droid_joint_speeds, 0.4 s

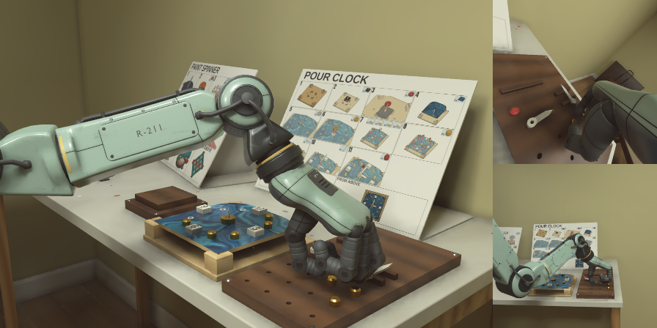R joints 5 20 84 -22 -75 38, 697 -112 842, 0 0 -100, 74 -67 -1, 8, tips 22 37 128, 24 76 130, 8 53 89, -13 48 80. Torso joints 677. Camera 397 -686 1164, 29 93 -24, 95 -30 0

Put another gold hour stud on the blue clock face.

[0.00, 0.00, -0.01, 0.00, 0.01, 0.00, 0.98, 0.000, 0.010, 0.000, 0.003, -0.012, 0.000, 0.000, 0.000, 0.000, 0.000, 0.000, 0.000, 0.000]
